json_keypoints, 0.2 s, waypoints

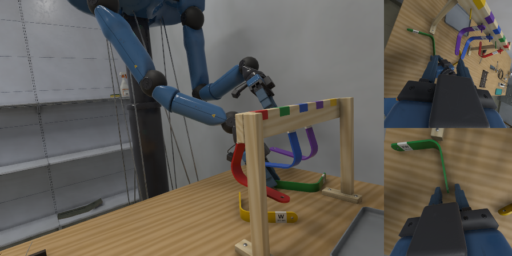R 580 61 803, 51 18 -84, 33 -94 0, 34. L 547 121 1026, 61 -34 -71, 8 -87 49, 48. Base. Camera 978 -547 1078, -78 61 -12, 62 78 -9
{"right": {"points": [518.6, 39.0, 903.6, 571.1, 86.1, 802.8, 588.8, 35.2, 802.7]}, "left": {"points": [473.6, 162.8, 1111.0, 550.1, 92.1, 1042.4, 544.5, 150.9, 1009.2]}, "base": [0.0, 0.0, 0.000]}

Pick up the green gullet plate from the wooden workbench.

{"right": {"points": [519.5, 38.0, 903.8, 571.1, 86.5, 803.3, 589.4, 35.8, 802.7]}, "left": {"points": [474.5, 163.2, 1110.8, 551.0, 92.2, 1042.3, 545.3, 151.6, 1008.6]}, "base": [0.4, -0.3, 0.000]}
